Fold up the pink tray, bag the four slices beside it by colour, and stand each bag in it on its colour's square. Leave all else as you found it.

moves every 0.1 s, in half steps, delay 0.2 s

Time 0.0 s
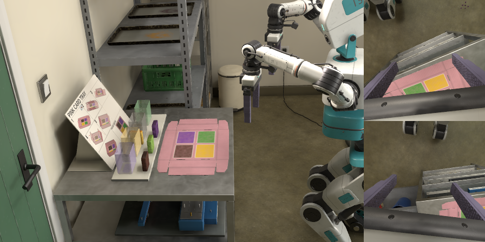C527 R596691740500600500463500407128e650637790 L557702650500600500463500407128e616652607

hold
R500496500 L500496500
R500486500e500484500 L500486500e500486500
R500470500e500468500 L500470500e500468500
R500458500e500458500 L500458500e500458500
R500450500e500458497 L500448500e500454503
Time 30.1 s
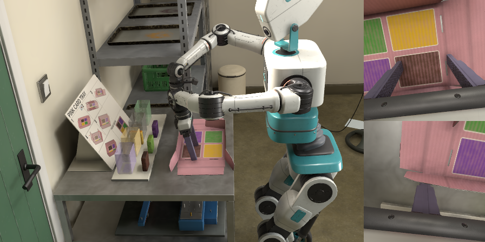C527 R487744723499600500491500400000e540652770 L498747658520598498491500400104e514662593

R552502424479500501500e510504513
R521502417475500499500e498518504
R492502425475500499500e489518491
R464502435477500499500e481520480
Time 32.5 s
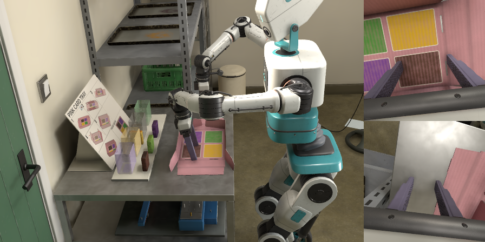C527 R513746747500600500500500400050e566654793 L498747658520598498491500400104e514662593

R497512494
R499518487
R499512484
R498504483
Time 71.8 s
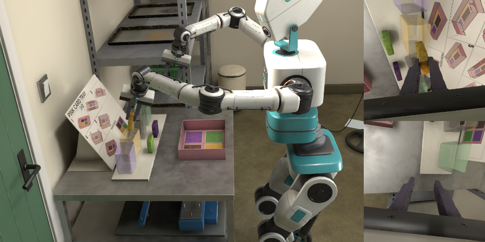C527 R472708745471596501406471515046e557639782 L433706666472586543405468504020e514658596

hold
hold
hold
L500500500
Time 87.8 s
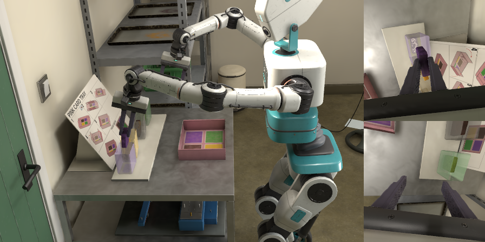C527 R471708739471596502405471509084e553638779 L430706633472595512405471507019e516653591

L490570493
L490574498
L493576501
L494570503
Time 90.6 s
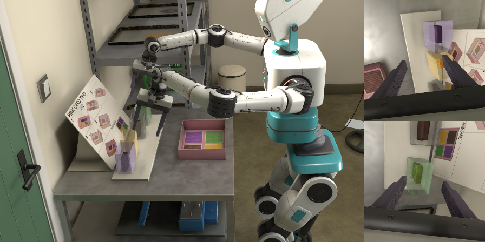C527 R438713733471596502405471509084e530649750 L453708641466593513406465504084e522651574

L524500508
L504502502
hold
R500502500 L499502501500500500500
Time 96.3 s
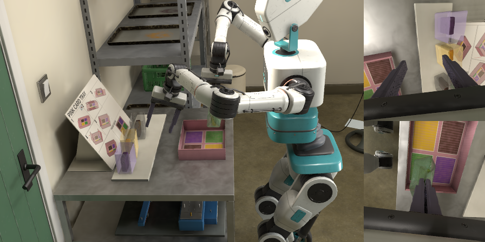C527 R521712691488599501401488510002e546626761 L463708645465593514407464500084e524650570

hold
hold
hold
hold
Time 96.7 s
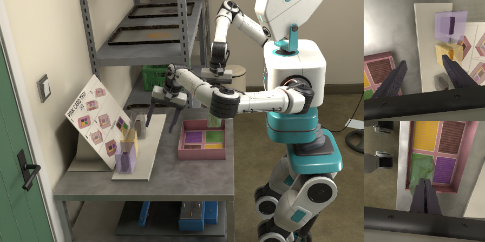C527 R521712691488599501401488510002e546626761 L463708645465593514407464500084e524650570

R500530497
R500560497
R501568499e479520487
R500560500
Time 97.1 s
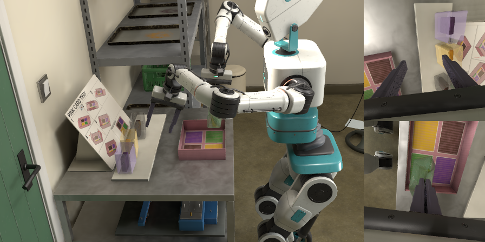C527 R521715691488599501401488510002e545627760 L463708645465593514407464500084e524650570

R500544500
R500530500499498501540
R500518500500498500540
R500510500500500500540
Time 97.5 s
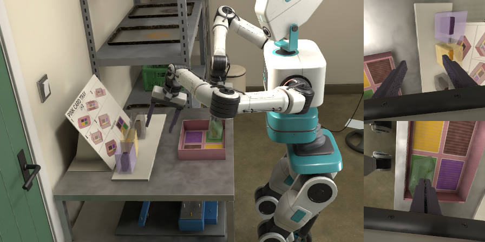C527 R521728690488599501401488510002e541631758 L463708645465593513407464500084e524650570

R500504500500500500540
R503502500500500500540
R500500500500500500540
R500500500500500500530
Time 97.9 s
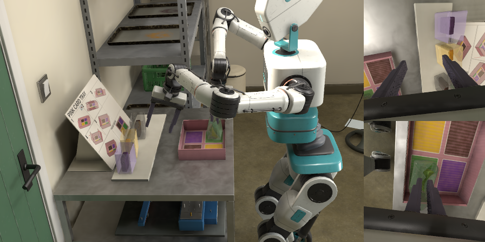C527 R521730690488599501401488509034e540633758 L463708645465593514407464500084e524650570

hold
hold
hold
hold
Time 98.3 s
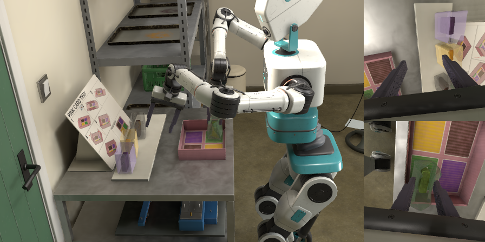C527 R521731690488599501401488509063e540633758 L463708645465593514407464500084e524650570

hold
hold
R500476500 L466500516
R500450500 L433500531
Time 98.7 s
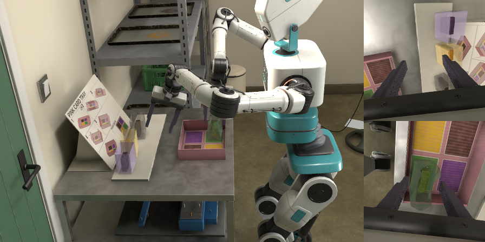C527 R521731691488599501401488509072e540633758 L463708645465593514407464500084e524650570

R494430503 L421502539
R489422505501500501503 L421500539
R464434515501500507500e527474513 L421506539
R437456527501500513506 L421512536
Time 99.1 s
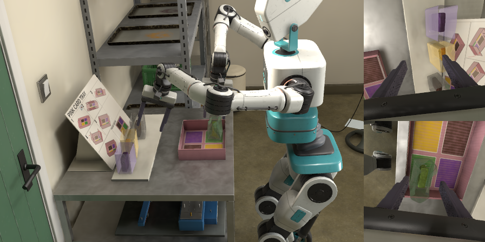C527 R521719691488599501401488509072e545628760 L449708651465593513406465500084e517652585

R421478536501500516500 L423524535
R414488537502500517503 L430530533
R413492539502500517500 L457520521
R413492539501498518503e504506513 L483506508
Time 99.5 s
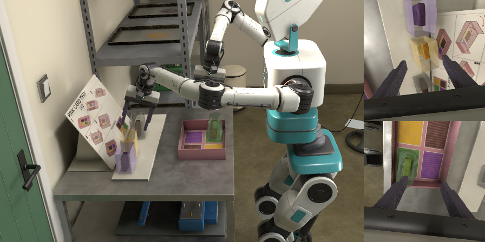C527 R507710697478598502403478509081e547627764 L433712659466593513406465500084e514656605

R414490537502498520500
R420490535502500517500
R450496523501500510500
L500500500
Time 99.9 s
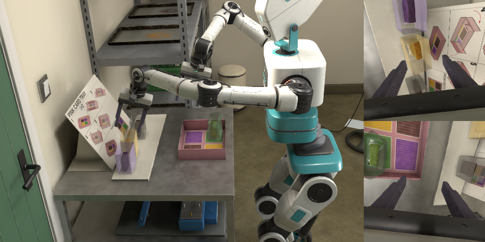C527 R488708705466594503406466507084e548629767 L429714660465593514407464500084e514657607

hold
hold
R500500500 L499526499500498500500
L496552498500496500500
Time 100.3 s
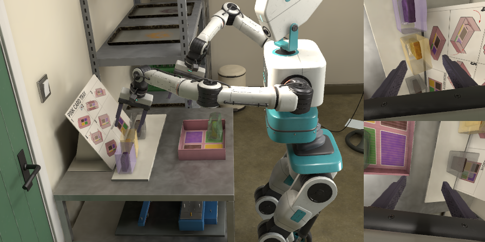C527 R484708707463593503407463507084e548630767 L429714660465593514407464500084e514657607

L496560498e500524497
L500550500500500500460e499514499
L500530500500500500460e499512501
L500514500500500500460
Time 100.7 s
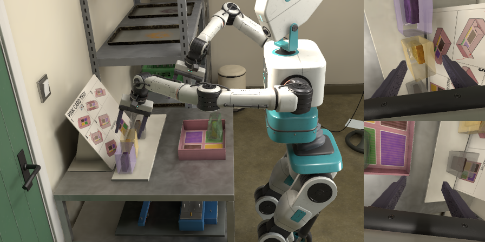C527 R484708707463593503407463507084e548630767 L429724660464593513407464499084e513662607

hold
hold
L500500500500500500460
L500500500500500500490
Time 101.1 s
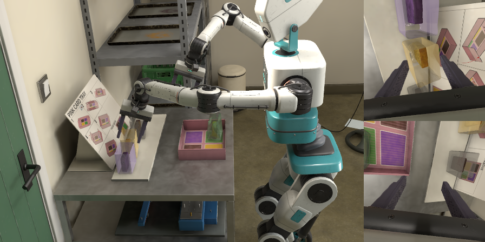C527 R484708707463593503407463507084e548630767 L429727660464593513407464499055e513663607

L500500500500500500490
L500500500500500500490
L500500500500500500490
L500500500500500500490
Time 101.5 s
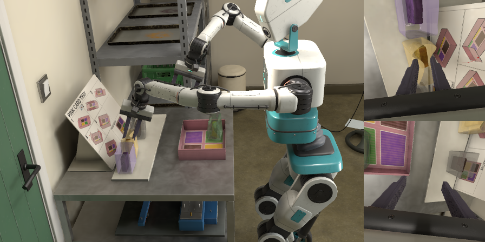C527 R484708707463593503407463507084e548630767 L429727660464593513407464499035e513663607

L500500500500500500490
L500500500500500500490
hold
L500500500500500500491
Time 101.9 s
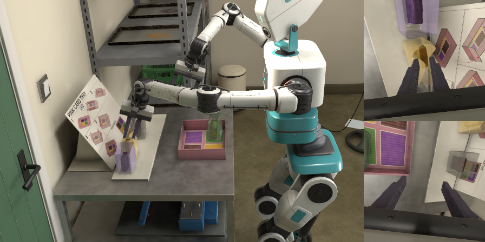C527 R484708707463593503407463507084e548630767 L429727660464593513407464499025e513663607

L500500500500500500493
L500498500500500500495
hold
L500500500
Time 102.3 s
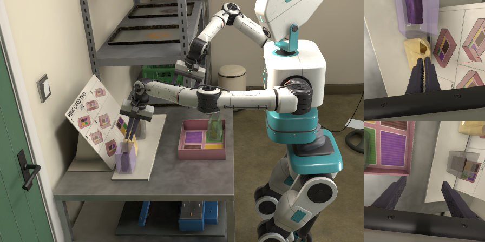C527 R484708707463593503407463507084e548630767 L429727660464593513407464499003e513663607

hold
hold
L500482500
L503462500
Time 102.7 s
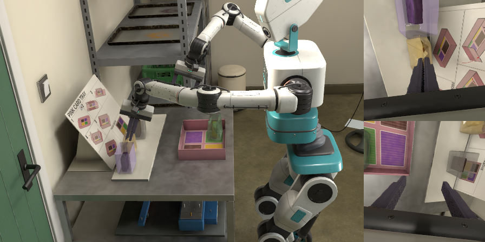C527 R484708707463593503407463507084e548630767 L429727660464593513407464499003e513663607

L518440499500502497500
L541432497500504494500
L567446495499504493500
L587474492500504492500e509468434
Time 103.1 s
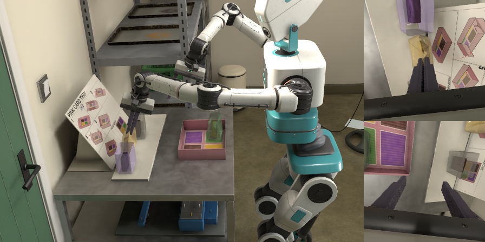C527 R484708707463593503407463507084e548630767 L431717660466593513406466500002e513659606

L595492493500504492500e512478431
L598498496500504492500e514488437
L599502500500504492500e513494449
L599504500499504493500e514490457
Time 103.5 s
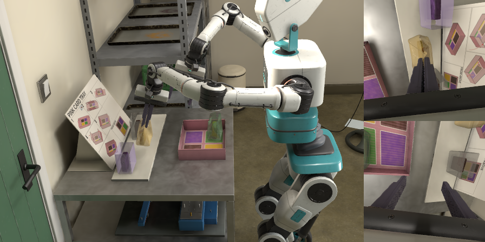C527 R484708707463593503407463507084e548630767 L453711659471595514405470503002e516652588

L598502501500502494500
L598502501500502494500
L598502501499504493500
L598502501499504493500
